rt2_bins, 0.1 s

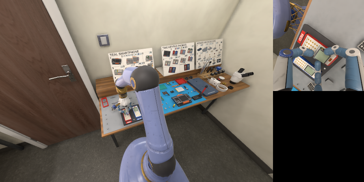R 425 69 29, -30 -1 -95, 95 5 -30, 32, tips 0 -22 131, 23 11 132, -22 11 131. Base. Camera 18 124 648, 69 -23 -69, -32 -95 0

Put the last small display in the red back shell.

0 128 128 127 128 128 128 223 128 128 128 128 128 128 128 128 128 128 128 128
